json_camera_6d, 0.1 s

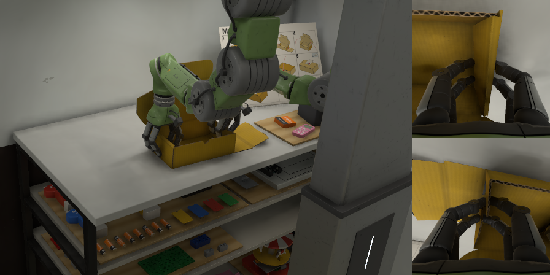R 53 -9 1772, -13 85 51, -71 28 -65, 0, tips 18 4 141, 18 17 144, -18 6 141, -18 -8 141. L -131 33 1681, -7 88 46, -83 21 -52, 24, tips 18 21 146, 18 -19 146, -18 -19 146, -18 21 146. Base. Camera 826, 8 -89 -45
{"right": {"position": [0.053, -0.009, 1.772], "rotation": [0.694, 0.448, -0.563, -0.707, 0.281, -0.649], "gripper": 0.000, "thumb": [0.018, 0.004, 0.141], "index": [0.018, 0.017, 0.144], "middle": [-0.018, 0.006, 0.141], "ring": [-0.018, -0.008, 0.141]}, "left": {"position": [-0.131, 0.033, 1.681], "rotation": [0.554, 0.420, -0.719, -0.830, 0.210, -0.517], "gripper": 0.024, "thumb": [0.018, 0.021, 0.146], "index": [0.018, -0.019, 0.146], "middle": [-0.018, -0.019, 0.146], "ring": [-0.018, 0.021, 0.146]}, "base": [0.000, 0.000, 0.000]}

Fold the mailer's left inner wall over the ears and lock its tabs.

{"right": {"position": [0.053, -0.007, 1.773], "rotation": [0.695, 0.446, -0.563, -0.707, 0.283, -0.648], "gripper": 0.000, "thumb": [0.018, 0.017, 0.132], "index": [0.018, 0.000, 0.138], "middle": [-0.018, -0.005, 0.135], "ring": [-0.018, 0.005, 0.135]}, "left": {"position": [-0.133, 0.032, 1.680], "rotation": [0.554, 0.419, -0.719, -0.832, 0.271, -0.484], "gripper": 0.000, "thumb": [0.018, 0.005, 0.141], "index": [0.018, 0.001, 0.138], "middle": [-0.018, 0.001, 0.138], "ring": [-0.018, -0.001, 0.138]}, "base": [0.000, 0.000, 0.000]}
